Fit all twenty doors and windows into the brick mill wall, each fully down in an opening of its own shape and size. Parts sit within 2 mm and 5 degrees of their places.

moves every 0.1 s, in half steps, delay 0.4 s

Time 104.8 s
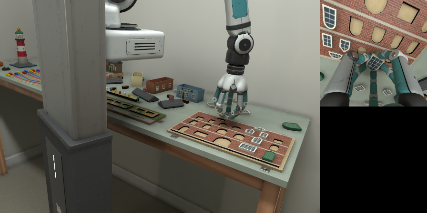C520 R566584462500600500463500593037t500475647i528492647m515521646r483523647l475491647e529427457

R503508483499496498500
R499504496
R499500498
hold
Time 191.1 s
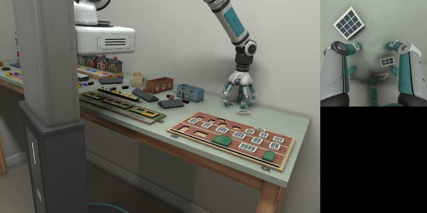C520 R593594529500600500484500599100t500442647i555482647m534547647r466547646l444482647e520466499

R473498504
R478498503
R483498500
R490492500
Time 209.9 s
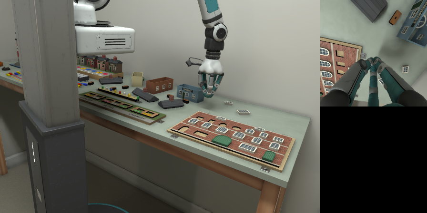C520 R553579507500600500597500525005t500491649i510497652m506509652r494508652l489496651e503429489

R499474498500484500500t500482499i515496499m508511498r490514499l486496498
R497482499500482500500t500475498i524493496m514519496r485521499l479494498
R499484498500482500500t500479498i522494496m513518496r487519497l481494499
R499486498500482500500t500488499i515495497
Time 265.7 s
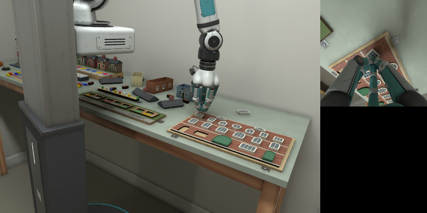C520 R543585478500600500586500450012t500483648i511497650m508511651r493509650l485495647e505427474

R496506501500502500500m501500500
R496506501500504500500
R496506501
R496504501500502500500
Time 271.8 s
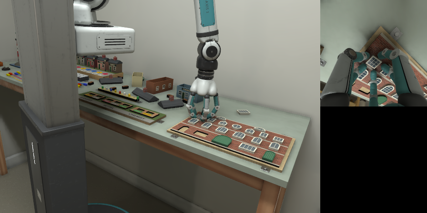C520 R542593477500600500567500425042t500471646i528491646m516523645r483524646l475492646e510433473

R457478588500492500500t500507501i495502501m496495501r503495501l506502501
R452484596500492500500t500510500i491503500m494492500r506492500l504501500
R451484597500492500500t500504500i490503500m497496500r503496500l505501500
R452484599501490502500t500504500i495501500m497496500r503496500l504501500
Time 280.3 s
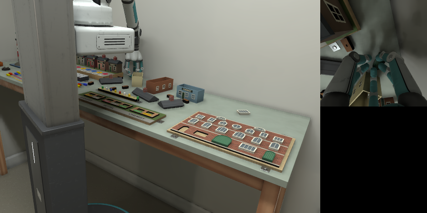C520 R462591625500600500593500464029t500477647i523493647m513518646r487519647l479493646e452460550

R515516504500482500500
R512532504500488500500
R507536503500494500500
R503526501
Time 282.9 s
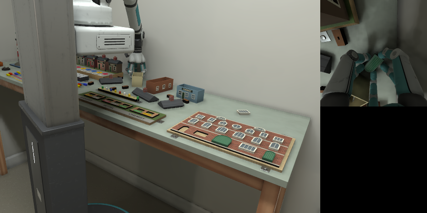C520 R466595626500600500599500484040t500475647i531490647m516522647r481526647l468489647e454464551

Rt500504498i495502498m497496497r503495498l505502499
R498490497l504502499
R498480497m498496498r502497499
R499460496i497501499
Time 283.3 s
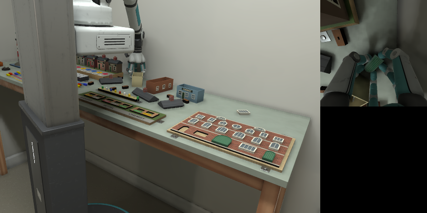C520 R466595626500600500599500484035t500478647i531490647m513518648r481526647l468489646e454464551

R503444491500498500500i497500499
R508430480500492500500
R509430464498488501500
R516444445500480500500
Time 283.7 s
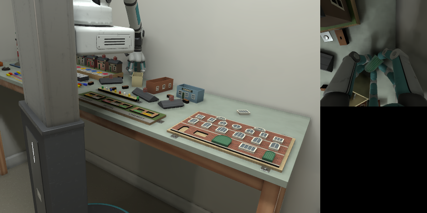C520 R466593626500600500599500484033t500479647i529491646m512518647r482525646l469489646e454463551

R522462426499472498500
R529478412499466498500
R532490405498464501500m499495497
R531496401498462501500
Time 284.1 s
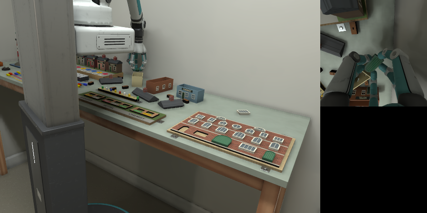C520 R468579621500600500600500491033t500479647i529490646m512518647r482526646l469490646e455451546

R531498401500462500500
R531498401500462500500
R531498401500464500500
R531498401499464498500m498496498r501496498
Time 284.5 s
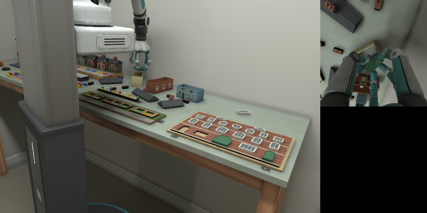C520 R474576603500600500599500517033t500479647i529490646m513517646r482526646l469490646e457438538

R531498401499462498500
R531498401497462499500
R531500401498462501500
R531500401500462500500
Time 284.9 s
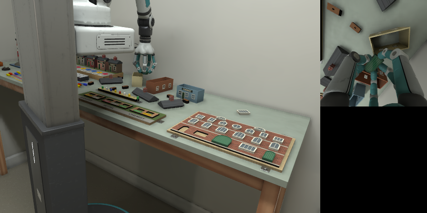C520 R481576582500600501590500543033t500479647i529490646m513517646r482526646l469490646e462429529

R531502401500462500500
R531504401499462498500t500504498m499496499r500496500
R532508402499462498500
R532508402500462500500
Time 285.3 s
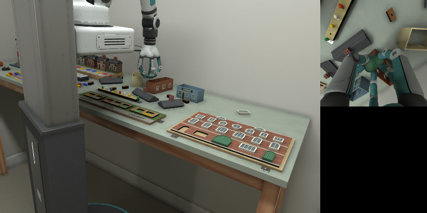C520 R486576563500600500577500564033t500479647i529490646m513517646r482525646l469490646e467423520

R531508401500462500500
R531508401499462498500
R531510401499462498500
R531510401497462499500
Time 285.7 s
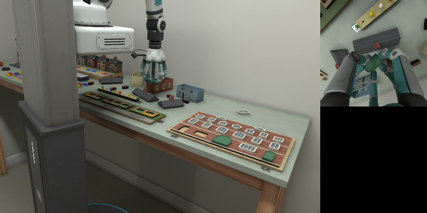C520 R494577540500600500553500585034t500479647i529490646m513518647r482525647l469490646e473419512

R531510401497462499500
R531510401500462500500
R531510401500462500500
R531510401499460498500
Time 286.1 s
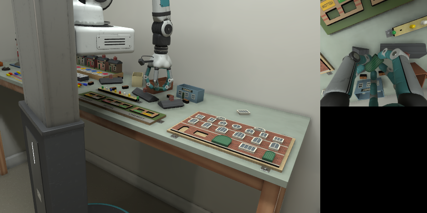C520 R501579519500600501527499596033t500479647i529490646m513518647r482525647l469490646e481418503

R531510401499460498500
R531510401500462500500
R534510401500462500500
R533510400500462500500
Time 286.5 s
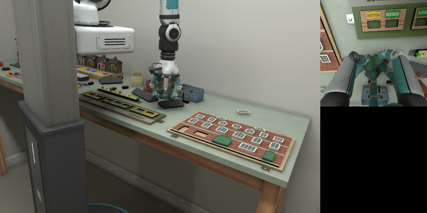C520 R508582498500600500499500600033t500479647i529490646m513518647r482525647l469490646e490419492

R531510401500462500500
R532510402499462498500
R532510405499462498500
R526514419499468498500
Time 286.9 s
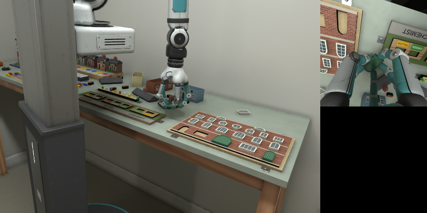C520 R514584480500600500475500597033t500479647i529490646m513518647r482525647l469490646e498421477

R522516436500474500500
R513514462500484500500r502496498
R505510482
R501504494497498499500
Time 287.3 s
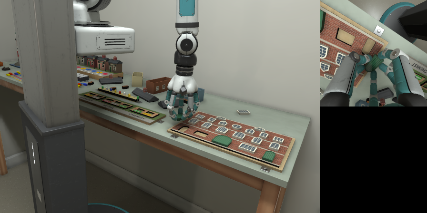C520 R521587457500600500447500585033t500479647i529490646m513518647r482525647l469490646e501424461

hold
hold
hold
hold
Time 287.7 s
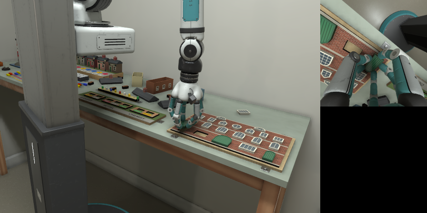C520 R523590450500600501439499579033t500479647i529490646m513518647r482525646l469490646e504427453

hold
R497500502
hold
R498500501
hold
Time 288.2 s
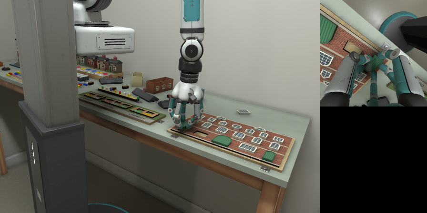C520 R524590450500600500438500579033t500479647i529490646m513518647r482525646l469490646e504427454

hold
R498504501r500497499l504501498
R497508499t500503499i498501500m499497499l503501499
R497508499t500501500i499500500m500499500r500499500l501500500
R497506499t500499500i500499500m501500500r501500500l499500500
R498506501m500501500r500501500l499500500
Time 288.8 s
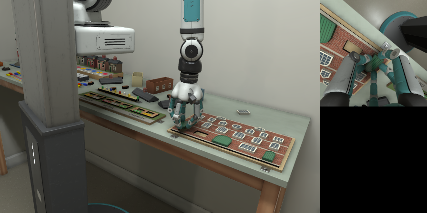C520 R523590450500600500438500579033t500479647i529490646m513518647r482525646l469490646e504427454

R500504500t500499500i501500500m501501500r499501500l499500500
R499502498t500499500i501500500l498500500
Rt500497500i503499500m502502500r498502500l496499500
Rt500491500i507498500m506507500r496505500l493498500
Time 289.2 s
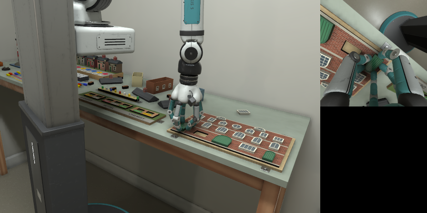C520 R523592450500600500438500579035t500478647i530490647m513518647r482526646l469489646e506429454

Rt500487500i508497500m508511500r494507500l492498500
Rt500488500i506498500m506509500r496505500l495499500
Ri502499500m503505500r498502500l498500500
R498498501t500498500r500499500l501500500
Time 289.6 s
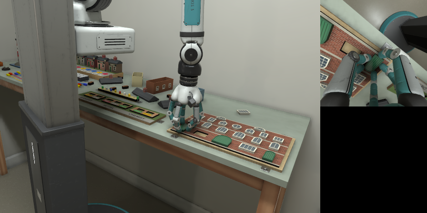C520 R523593450500600500438500579038t500476647i532490647m514519647r481527646l467489646e506430454

R501492502t500501500i497501500r502497500l503501500
R505486504t500499500m501502500r501498500
R519476516t500499500i498501500
R539472531
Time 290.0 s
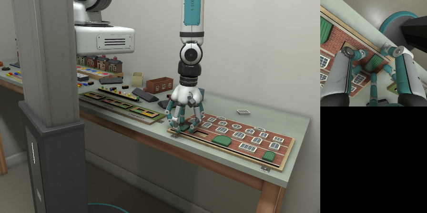C520 R523593450500600500438500579060t500463647i539487647m521529647r476533646l460487646e506430454

R563474549l501500500
R578482560
R586486564
R587490566
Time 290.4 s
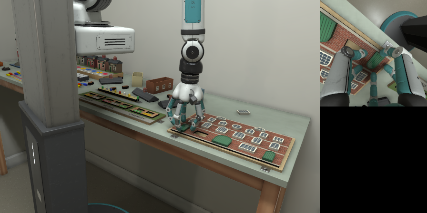C520 R525590452500600500438500579060t500462647i536488647m522530647r477531646l463488646e505428455

R587494566502500499500
R587496566
R587498566
R587500566
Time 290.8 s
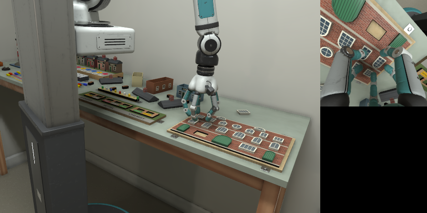C520 R541586464500600499438500579060t500462647i536488647m522531647r477531646l464488646e506428465

R587504566
R587508566
R586510567
R583512564
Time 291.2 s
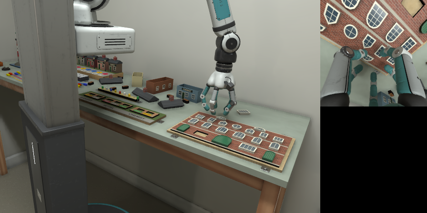C520 R560585478500600500438500579060t500462647i536488647m522531647r477531646l464488646e511434473

R575514555
R561516545
R538512530
R517508515
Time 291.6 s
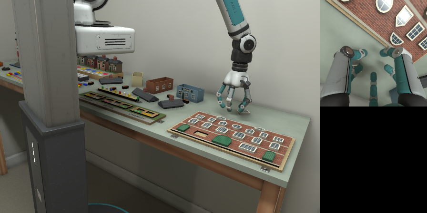C520 R579587493499600500438500579060t500462647i536488647m522531647r477531646l464488646e517445481

R505502504
hold
hold
R499506498
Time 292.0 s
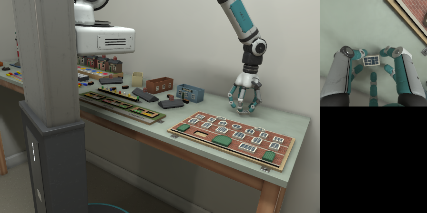C520 R593591503499600500438500579060t500462647i536488647m522531647r477531646l464488646e521457486

R498516497
R496518498
R499514498t500503500i498501500m499498500r501499500l501501500
R500508500t500506500i495502500m497495500r503496500l504502500
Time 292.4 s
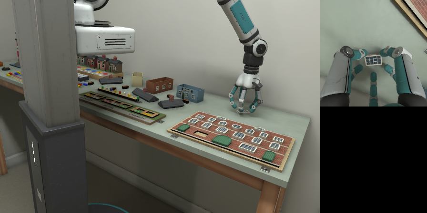C520 R594591503500600500438500579060t500462647i536488647m522531647r477531646l464488646e522458486

R497504499
R497502499t500506500i495501500m497495500r503496500l504501500
Rt500506500i495501500m497495500r503496500l504501500
Rt500506500i495501500m498498500r503496500l504501500
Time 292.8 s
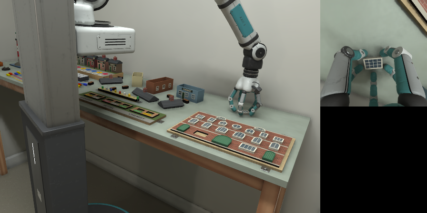C520 R594595503500600500438500579058t500464647i535489647m522530647r478530646l464488646e523460486

Rt500506500i495502500m500500499r503496500l499500500
Rt500501500i500501500r503496500
Rr503496500
Rr503496500
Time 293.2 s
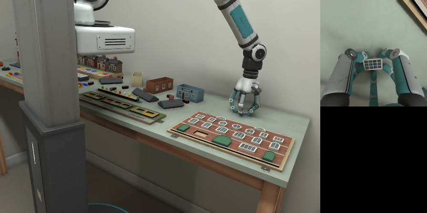C520 R594596503500600500438500579045t500471647i530490647m519525647r481526646l468490647e523461486

Rt500502500i499500500r500499500l501500500
R497496499t500505498i494502498m497496499r503496498l505501499
R496490498
R494482495500502500500i494502498m496496498l505502498
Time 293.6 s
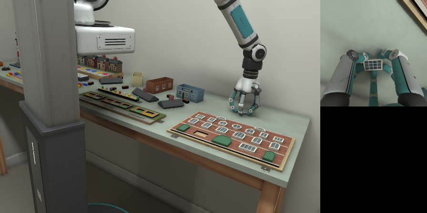C520 R594596503500600500438500579041t500474647i528491647m519526647r484522647l467490647e523461486

R483472483500506500500i496501499
R470466467500510500500
R452468448500518500500i497502499
R438474431500524500500
R428480424500526500500
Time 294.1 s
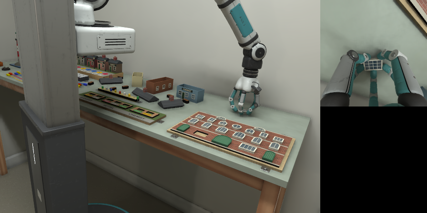C520 R593595503500600500438500579039t500475647i527491646m519525646r485521647l468490647e522459486

R425484420500526500500
R424488419500526500500
R424490419498526501500
R424492422499528503500
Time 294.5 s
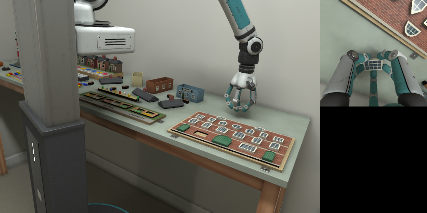C520 R584588493500600500449500586038t500475646i526491647m518525646r485521647l468490646e518448481

R424496422501528502500
R424502419500526500500
R424504419498526501500
R425506420498526501500
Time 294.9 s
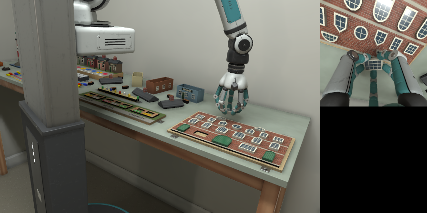C520 R570586477501600500464500593038t500475646i526491647m518525646r485521647l468490646e513437471

R428510424498526501500
R437512434500522500500
R450514449500518500500
R469514470498510501500t500503499i498503499l504503499
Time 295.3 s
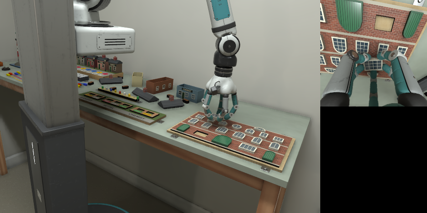C520 R554586460500600501484499599038t500475646i526491647m518525646r485521647l468490646e508431461

R485510486498504501500
hold
hold
hold
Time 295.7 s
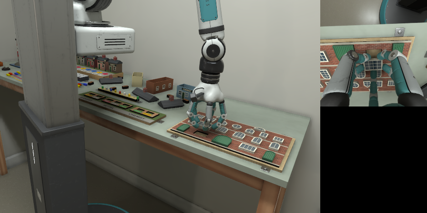C520 R539588444500600501503499600038t500475646i526491647m518525646r485521647l468490646e506430451

R497504499
R497508499t500502499i498501499m497497499r502497498l503502499
R499510498t500501500i499500500m499499500r501499500l501501500
R499508498t500499500i501500500m501500500r500501500l499500500
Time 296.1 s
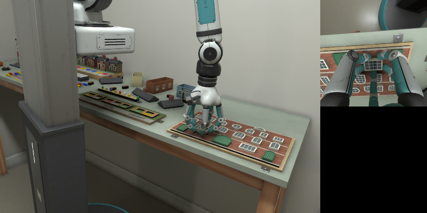C520 R537590442500600500505500600039t500475646i526492647m518525646r485521647l468490646e506431450

R497506499
R498504501t500499500i501500500m500501500r499500500
Rt500499500i502500500m500501500r499501500l499499500
Rt500497500i504499500m502503500r498503500l497499500
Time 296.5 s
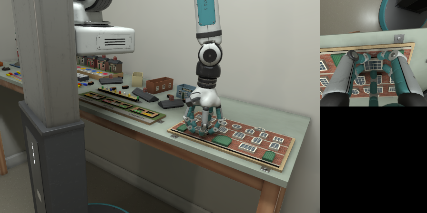C520 R537591442500600500505500600039t500475647i526492647m519526647r484522647l468491647e507432450

Rt500491500i506498500m504506500r494508500l493498500
Rt500491500i506498500r493510500l493497500
Rt500493500r493509500l494497500
Rm500501500l495498500
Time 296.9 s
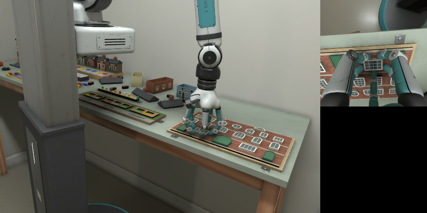C520 R537593442500600500505500600042t500474647i528491647m519527647r484522647l467490647e508433449

R497496499m499499500l496498500
R497486499m499498500l499499500
R497470499m499498500r501498500l502500500
R496448498r502497500l503501500
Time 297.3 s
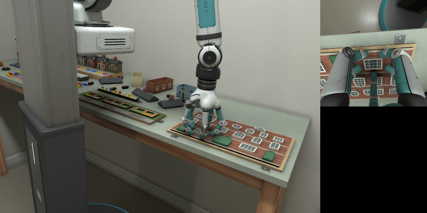C520 R537593442500600500505500600059t500464647i534489647m523532647r478531647l461487646e508433449

R491428497t500497500i503499500m501502500r501499500l500501500
R481418494t500493500i507497500m504505500r498503500l496499500
R474420491t500491500i509497500m506507500r495507500l492498500
R466430487t500489500i511496500m506509500r494509500l490497500
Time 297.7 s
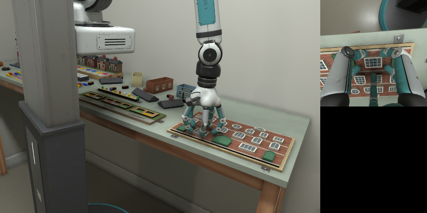C520 R537590442500600500505500600061t500463647i535489647m522531647r476533647l458486647e506430450

R463442485t500491500i510497500m506508500r494508500l490497500
R461462483t500494500l494498500
R463478485l498499500
R463486485l501500500
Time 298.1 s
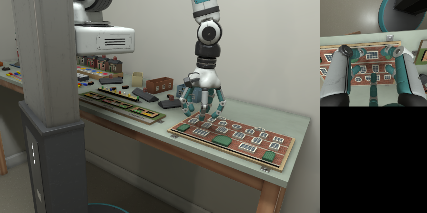C520 R534574441500600500505500600070t500457647i540487647m525534647r475534647l456486647e493418452

R463486485l502501500
R461486483
R463486485
R470486489l501500500
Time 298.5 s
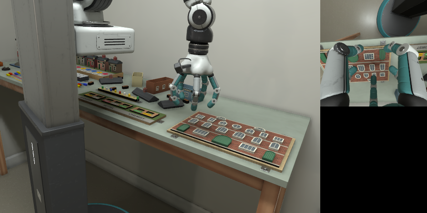C520 R527565438500600500505500600087t500448647i549484647m530542647r470542647l448483647e482411452

R480486492
R489492495
hold
hold
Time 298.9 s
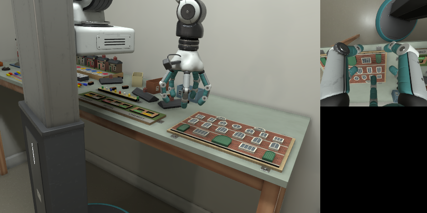C520 R518562434500600500505500600088t500448647i550484647m531542647r469542647l449484647e476408451

hold
hold
R498498501
hold
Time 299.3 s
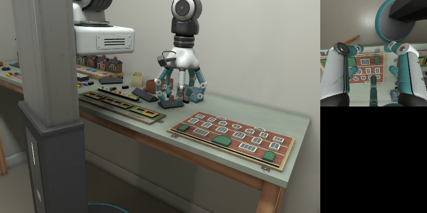C520 R515560433500600500505500600088t500448647i550484647m531542647r469542647l449484647e473407452

hold
hold
hold
hold
hold
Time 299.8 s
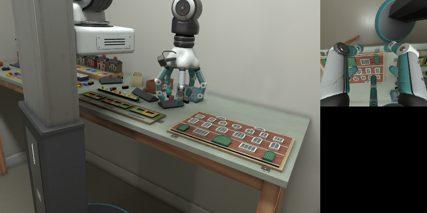C520 R515560433500600500505500600088t500448647i550484647m531542647r469542647l449484647e473407452

hold
hold
hold
hold
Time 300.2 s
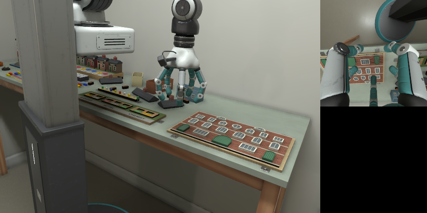C520 R515560433500600500505500600088t500448647i550484647m531542647r469542647l449484647e473407452

hold
hold
hold
hold
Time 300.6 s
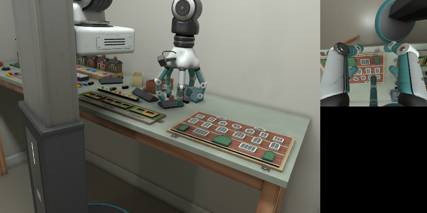C520 R515560433500600500505500600088t500448647i550484647m531542647r469542647l449484647e473407452

done
